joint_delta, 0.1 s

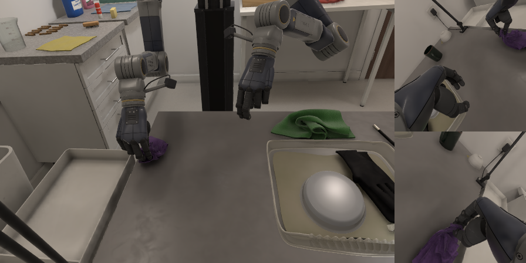R joints -1 21 -3 86 3 -69 -3, 565 -155 804, 1 0 -100, 99 13 1, 0, tips 15 31 123, 23 45 124, 6 44 124, -10 41 58, -22 41 52. L joints 51 43 -79 112 31 -80 25, 469 120 893, 0 0 -100, -94 34 0, 36, tips 15 -22 124, 24 -72 125, 6 -72 126, -10 -41 66, -21 -39 59. Torso joints 571. Base. Camera 1062 78 1267, -79 -14 -60, -11 99 -8

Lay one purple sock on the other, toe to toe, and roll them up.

R500501500500500499500500t504535485i494485492m498486490r499502498l500501499 L500500500500500500500501t500499500m500501500r500500500l501500499 B500500500
